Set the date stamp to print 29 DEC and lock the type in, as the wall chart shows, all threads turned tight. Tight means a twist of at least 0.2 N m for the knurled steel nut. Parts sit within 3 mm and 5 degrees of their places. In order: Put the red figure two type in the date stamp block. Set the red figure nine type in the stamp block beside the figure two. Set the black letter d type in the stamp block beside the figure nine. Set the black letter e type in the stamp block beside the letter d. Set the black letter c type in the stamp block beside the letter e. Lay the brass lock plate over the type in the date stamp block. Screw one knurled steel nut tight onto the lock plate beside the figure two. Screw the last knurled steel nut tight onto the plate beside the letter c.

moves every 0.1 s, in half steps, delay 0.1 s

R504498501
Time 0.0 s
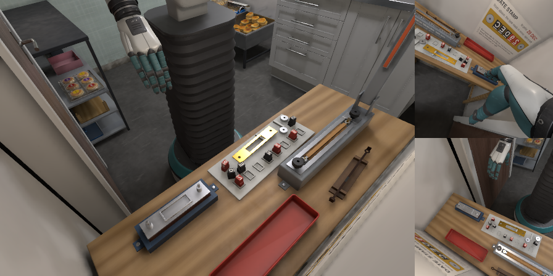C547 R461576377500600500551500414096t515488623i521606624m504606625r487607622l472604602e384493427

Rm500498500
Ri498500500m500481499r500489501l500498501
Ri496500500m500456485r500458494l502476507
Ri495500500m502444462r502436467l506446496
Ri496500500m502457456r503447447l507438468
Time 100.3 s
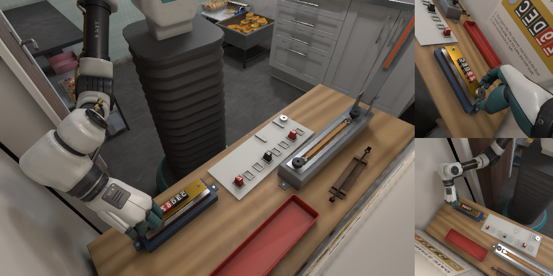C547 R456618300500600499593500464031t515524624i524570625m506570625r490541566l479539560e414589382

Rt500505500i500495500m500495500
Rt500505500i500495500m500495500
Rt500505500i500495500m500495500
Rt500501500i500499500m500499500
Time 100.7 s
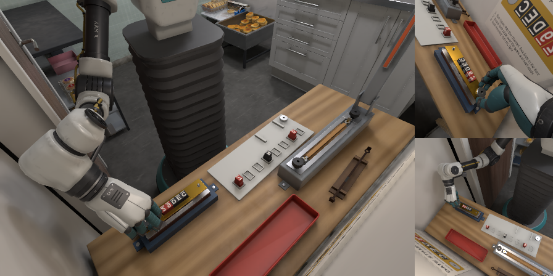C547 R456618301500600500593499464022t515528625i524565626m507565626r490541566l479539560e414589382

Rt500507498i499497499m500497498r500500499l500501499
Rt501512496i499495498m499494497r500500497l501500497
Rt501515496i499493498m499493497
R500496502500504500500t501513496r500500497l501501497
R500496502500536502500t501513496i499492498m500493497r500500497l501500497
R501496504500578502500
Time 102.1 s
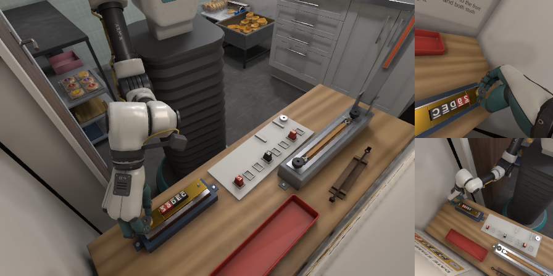C547 R456618301501600500473501404019t515530624i524565625m506564625r490541557l479540552e439599396

R501496504500618502500r500502499l500501499
R501496504500618500500
R501496504500590502500
R501496504500544502500
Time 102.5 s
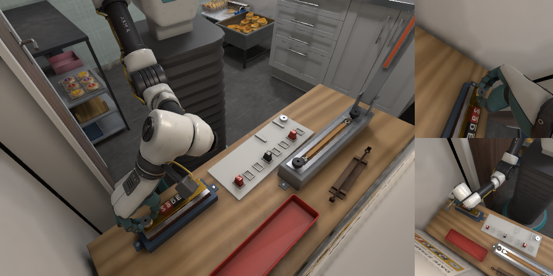C547 R456618301501600500410501456019t515530624i524565625m506564625r490543556l478541551e453587387

R501496506500512500500
hold
hold
R501496504t502512497m500494498
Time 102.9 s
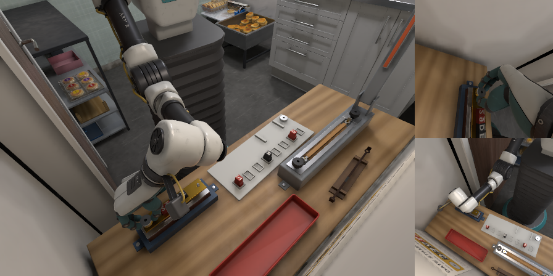C547 R456618301500600500403500475019t515530624i524564625m506564625r490543556l478541551e455583383

Rt501506499i499496499m500497499
R500494502500490500500t500499500i500501500m500501500
R500494502500452500500t500498500i500503500m500502500
R500494502500410498500t500496500i500504500m500504500
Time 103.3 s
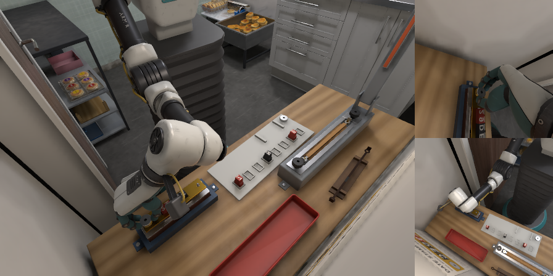C547 R456618301500600500404500473021t515529624i524565626m506564625r490543556l478541551e455583384

R499494504500388498500i500503500m500504500
R498494502500380500500
R500496502498382500500i500501500m500502500r500499502l501498502
R500498500498382500500t500499500r500498506l500498505
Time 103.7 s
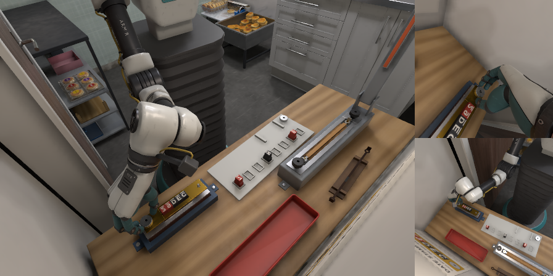C547 R456618301500600501445501417028t515525624i524569626m506569625r490543556l478541551e446596394

R500496500498384498500r500498504l500499504
R500496500500386498500t500499500r500498506l500501504
R502496502500386498500r500499505l501500504
R502498502500386500500r500499505l501499504
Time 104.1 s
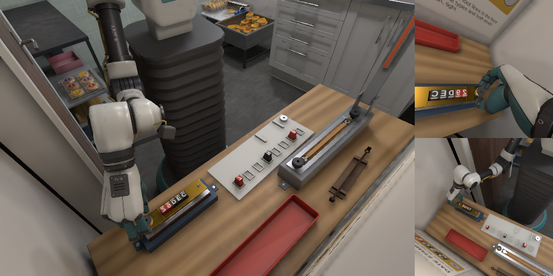C547 R455618301499600500522500402030t515525624i524569626m506570625r490541561l478540555e428599395

R502498502500386498500r500500502
R502498500502386498500r500500501
R500496500502418498500
R502494502500462498500
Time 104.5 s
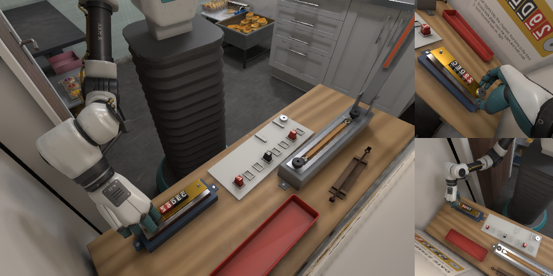C547 R455619301499600500585501448030t515524624i524569626m506570625r490540565l479539559e415592385

R501496504500490498500
hold
hold
Rt500504500i499494500m500495500
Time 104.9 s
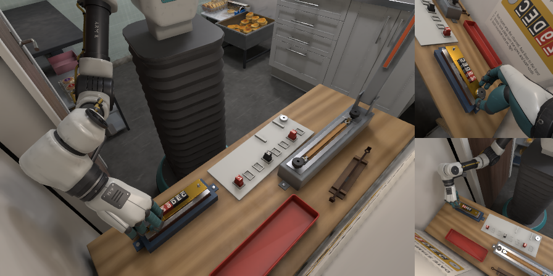C547 R456618301500600499593500464030t515524624i524569626m506570625r490540566l479539559e414589382

hold
Ri500494500m500495500
Rt500503501i500499500m500494500
Rt500501500m500499499
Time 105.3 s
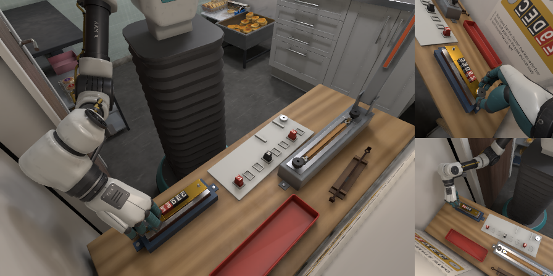C547 R456618301500600500593500463022t515528624i524565626m506565626r490540566l479539559e414589382

Rt500504499i499496499m500498499
Rt501509497i499493498m500496498r500500498l500501498
Rt501511497i499492498m500494498r500500497l501500497
R500496502500512500500t500508498i499494498m500495498
R501498504500552502500t500508498i499493498m500494498r500500497l501500498
R501498504500592502500r500500497l500500498
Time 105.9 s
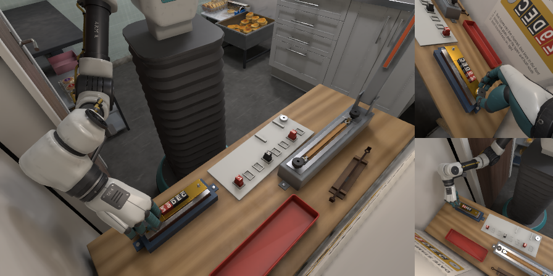C547 R456618301500600500592500461020t515529624i524564626m506564625r490540563l479539557e414589382

R499496504500610500500m500495498l500500498
R499496504500614500500t502511497i499493498m500494498r500500497l500500498
R499498504500616502500t502512497i499492498m500493497l500501498
R501498504500618502500t502513496m500492497r500501497l500501498
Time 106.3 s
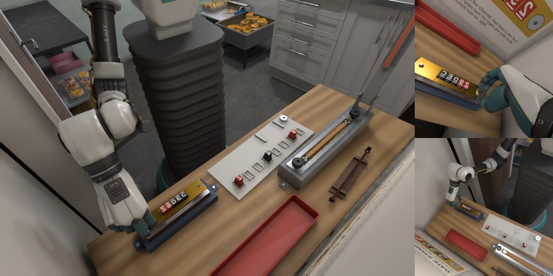C547 R456618301501600501554500416019t514529624i524564625m506564625r490540560l479539555e421598393

R501498504500618502500t502512497i498491498l500501498
R501498506500620502500
R501498506501618504500r499501499l500501499
R501498506501620504500
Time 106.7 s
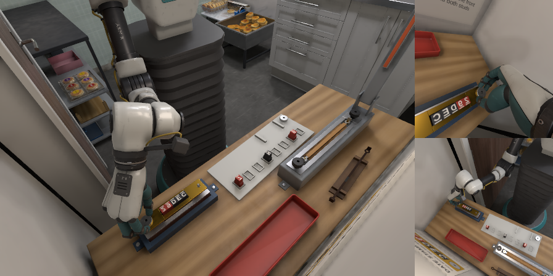C547 R456619301502600500465501406019t515530624i524564626m507564625r491541557l479541552e441598396

R503498504502618502500
R503498506502612502500t501513496r500501499l500501499
R501496506500574502500
hold
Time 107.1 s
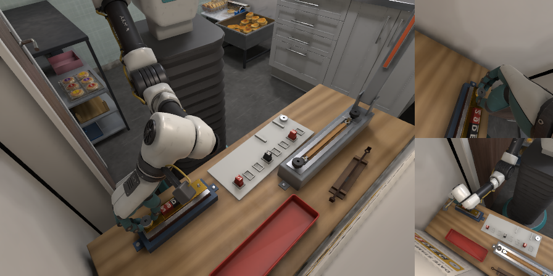C547 R456619301501600500408501461019t516529624i524563626m507563625r490542557l478541551e454586386

hold
R501496506502500500500
hold
hold
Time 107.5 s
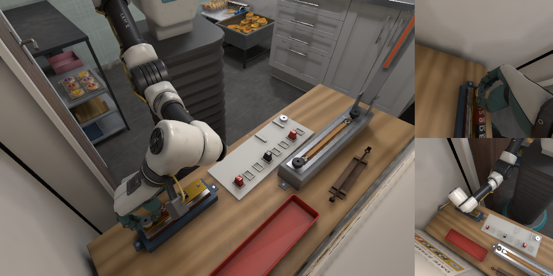C547 R456618301500600500403500474019t516529624i524563626m507563625r490542556l478542551e455583383

hold
R501496504t501507499i499495499m500497499
R501494504500490500500t501500500i500499500m500499500
R501494504500452498500t500498500i500502500m500502500
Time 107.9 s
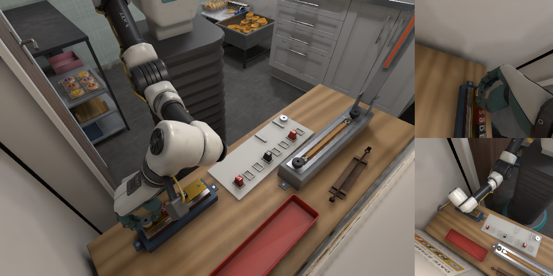C547 R456618301500600500403500475019t516529624i524564626m507563625r490542556l478542551e455583383

R501494504500410498500t500496500i500504500m500504500
R499494504500386500500t499495499i499507499m500506499r500499502l500499501
R498494502500382500500t499496500m500506500r500497503l501497503
R500496500498380500500t499499500m500503500r500499506l500499504
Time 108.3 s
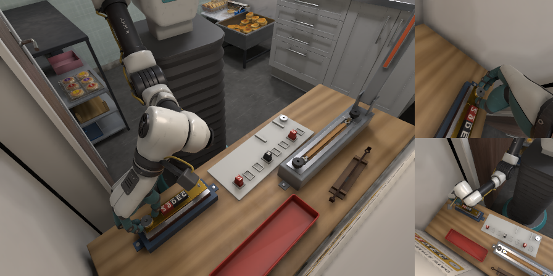C547 R456618301500600501428501430027t516525624i524568626m507567625r490542556l478542551e449593392

R500496498498382500500i500500499r500499504l501498504
R500496500498380498500i500499500r500500503l501499506
R500496500500382498500r500500502
R500496502500384498500r500500502
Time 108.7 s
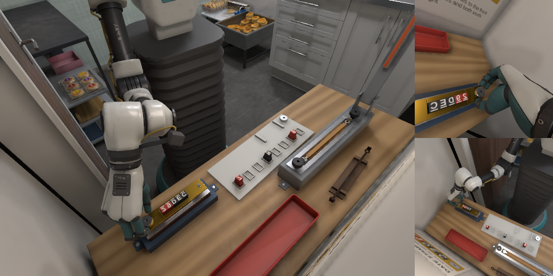C547 R455618301499600500504500400031t515524624i524571625m507570625r490540562l479539556e432600396

R502496502500386498500i500499500r500500502
R502498502500384498500r500500502l500500501
R502498502500388498500r500500502
R502496502500424498500r500500502
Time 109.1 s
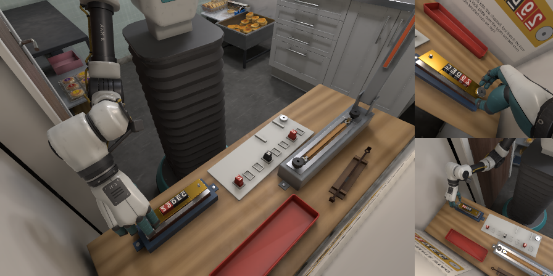C547 R455619301499600500575501434031t515524624i524570625m507570625r490540564l479539559e416594388

R502494502502464498500
R500494502502492498500
hold
hold
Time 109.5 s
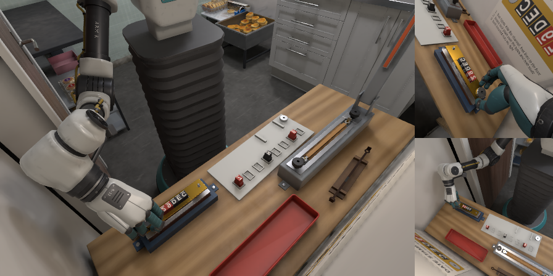C547 R456619301500600500593500464031t515524624i524570625m507570625r490540566l479539560e414589382

Rt500504500i500495500m500495500
R502498502
Ri500495500m500495500
Rt499503500i500501500m500495500
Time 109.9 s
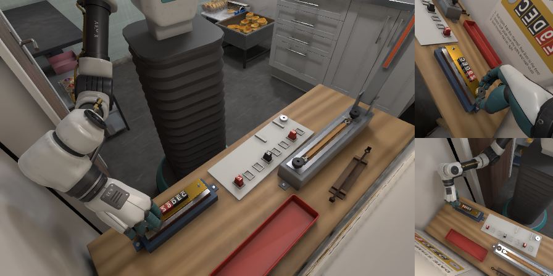C547 R455618300500600500593500463025t516527624i524567625m507567625r490540566l479539560e414589382

Rt499503500m500495500
Rt499500500i500498500m500499500
Rt501506498i500495499m499497498r500500499l500500499
Rt501511497i499492498m499495497r500500497l501500497
R501498504500516502500t501512497m499494497
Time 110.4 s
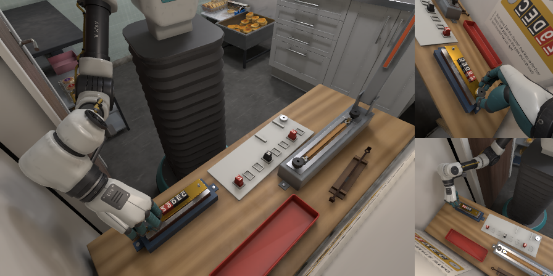C547 R456618300500600500593500463022t515528624i524566626m507565626r490540566l479539560e414589382

R501498504500558502500t501508498i499495499m500496498r500500497
R499496504500594500500i499496499r500500497l501500497
R499496504500610500500t501509498i499495499m500496499
R501498504500614500500t501510497i499494498m500494498r500500497
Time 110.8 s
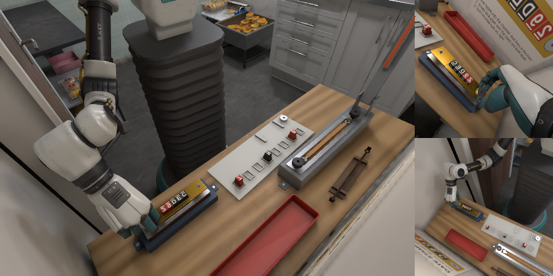C547 R456619301500600501575500434020t515530624i524565625m506564625r490540562l479539556e415594388

R501498504498616502500t501511497i499492498m500493498r500500497l500500498
R501496504498620502500l500500498
R501496504500620502500i499493498r500501498
R501498504500620502500r500501498l500501498
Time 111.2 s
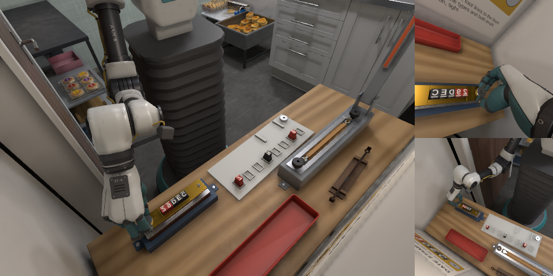C547 R456619301501600500504500400019t515530624i524565625m506564625r491540559l479539554e432600396

R501498504500620502500
R503496504500618502500
R503496504500620502500r499501499l500501499
R503496504500610502500t501510497m500495498
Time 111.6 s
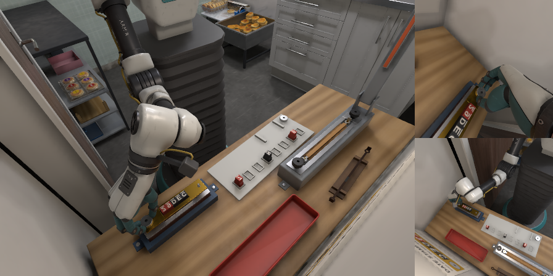C547 R456619301501600500429501430019t516530624i524565625m506563625r491540557l479540552e449593392

R501496504500568502500t501509498i499495499m500496498r499502499
Rt501510498i499494499m500495498l500501500
R499496504500504500500t501507498i499496499m500496498
Rr500501499
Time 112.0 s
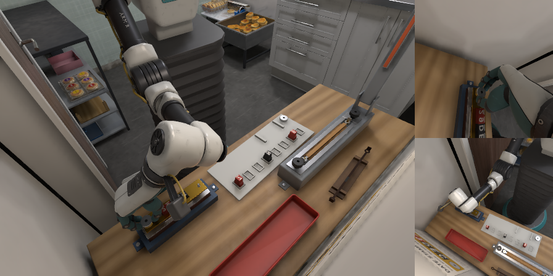C547 R456619301500600500403500474020t516529624i524565625m507564625r490542556l478541551e455583383

Rt500509498i499495499
Rt500505499i499497499m500498499
R501494504500498500500t499500500i500501500m500501500r500499500
R501494504500470498500t500498500i500503500m500503500
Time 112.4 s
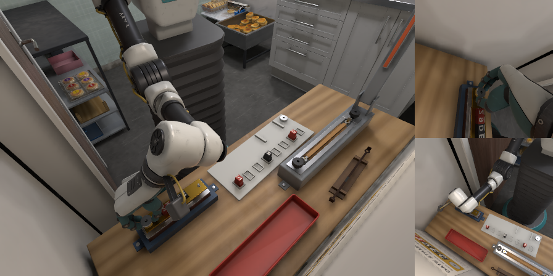C547 R456619301500600500403500474021t516529624i524565625m507564625r490543556l478542551e455583383

R500494502500426498500t500496500i500504500m500505500
R498494502500394500500t500496500i500503500
R498494502498384500500r500500501
R498496502498382500500r500499504l500500503
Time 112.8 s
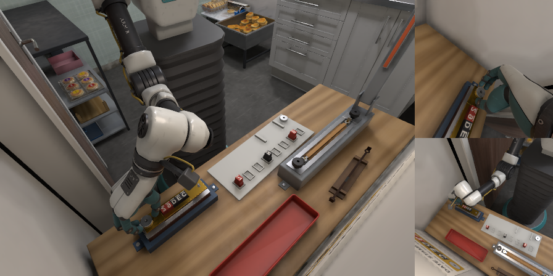C547 R456618301500600501430501429029t516525624i524569625m507568625r490542556l478542551e450592390

R500496502498380500500m500501500r500499503l500499503
R500496500500382500500t499500500r500499506l501498506
R500496500500382500500
R500498500500382498500t499500500l500500503
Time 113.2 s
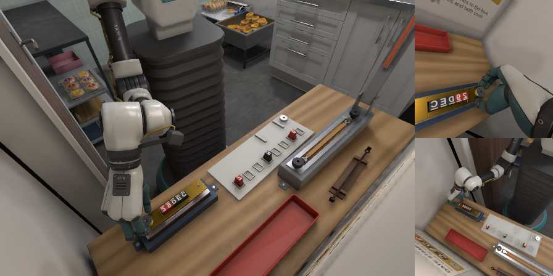C547 R455618301499600501505501400030t515524624i524569625m507570625r490540561l478540556e435599396

R502498502500384498500r500500502l500500502
R502498502500386498500r500500502l500500502
R502498502502386498500r500500502l501499502
R502496502502406498500r500500502
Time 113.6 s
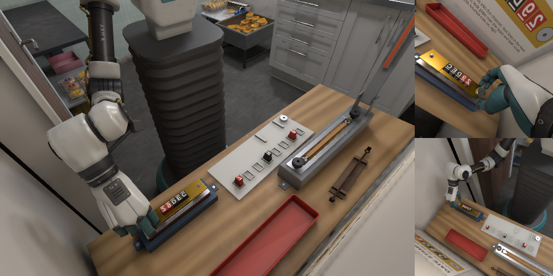C547 R455619301499600500576501435030t515524624i524569625m507570625r490540564l478540559e417595389

R502494500500450498500
R500496502500482498500
hold
hold
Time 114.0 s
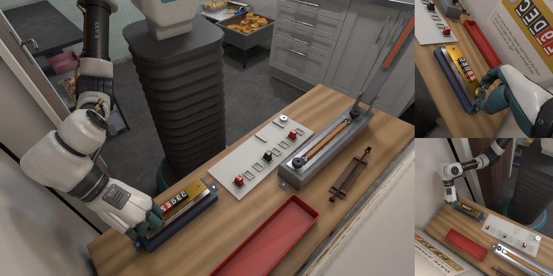C547 R456619300500600499593500464030t515524624i524569625m507570625r490540566l479539560e414589382

hold
hold
hold
R502498502
hold
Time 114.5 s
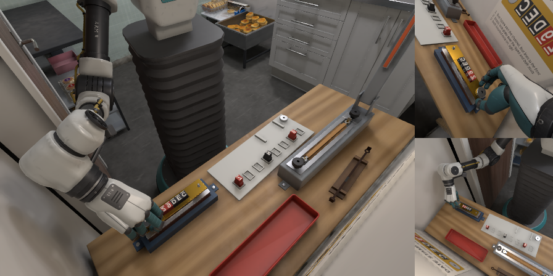C547 R456619300500600500593500464030t515524624i524569625m507570625r490540566l479539560e414589382

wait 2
Rt500504500i500495500m500496500
hold
Rt500504500i500494500
R501494504t500504501i499494500m500496501
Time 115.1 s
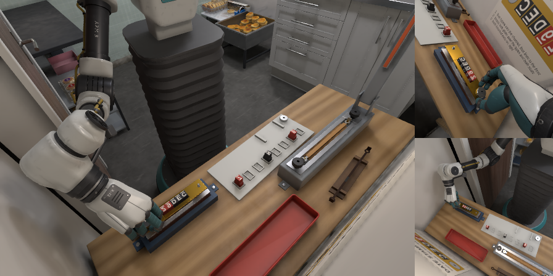C547 R456619300500600500593500463025t515527624i524566626m507567625r490540566l479539560e414589382

Rt500499500i499499499m500496500
Ri499500499m500495500
Rt501505499i499495499m499498499
Rt501511498i499492499m499496498r500500498l500500498
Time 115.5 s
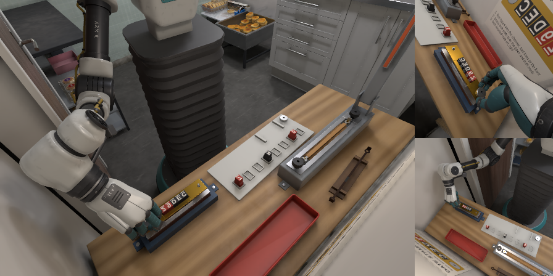C547 R456619300500600500593500464023t515527625i524565625m507564626r490540566l479539560e414589382

Rt502516496i499490498m499494497r500500497
Rt501511497i499492498m500495498l501500497
R500498502500520500500r500500497
R500496502500562502500t501509498r500500497l501501497
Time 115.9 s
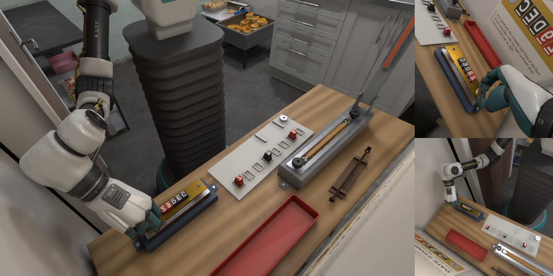C547 R456619301500600500593500464020t514529624i524564626m506564625r490540563l479539558e414589382

R501496504500596502500
R499496504500612500500t502511497i499492497r500500497l500500498
R499496504500614500500t502513496i499491497m500494497l500500498
R501498504500616502500t502514496i498490497r500501497l500500498
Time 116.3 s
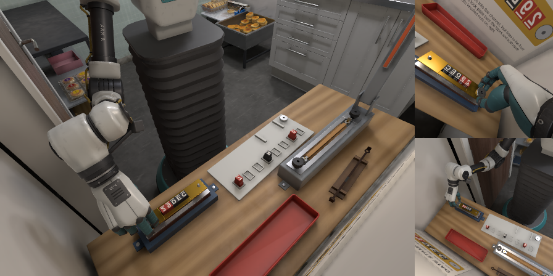C547 R456619301500600501559500419020t514529624i524564626m506564625r490540560l479540555e418597391

R501496504500620502500l500501498
R501496504498620502500l500501498
R501496506500618502500m499494498r499501498
R503496504500618502500t502512497m499495498l500501499
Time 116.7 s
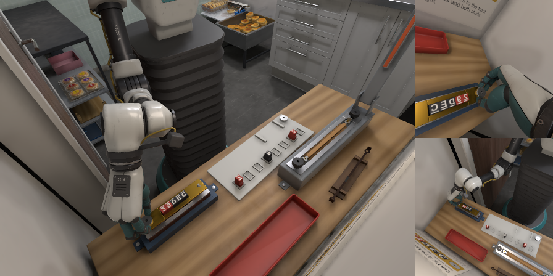C547 R456619301501600500481501402020t515529624i524564626m507564625r490541558l479540552e437599396

R503496504500620502500t502513496m499494498r499501499
R503496504500620502500t502513497r500502499l500501499
R503496504500606502500m500495499
R501496504500564502500
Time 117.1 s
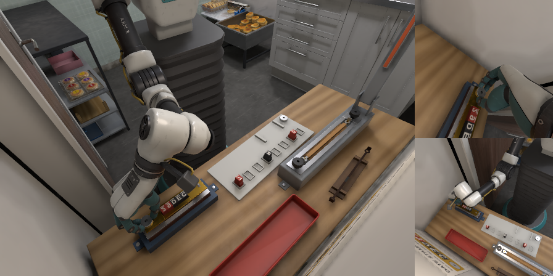C547 R456619301501600500415501448019t515529624i524564626m506563625r490542556l478541551e452589389

hold
R501496504500504500500t502509498i499491498m500497499
Rt502511497
R501496504t501512496i498490497m500496498
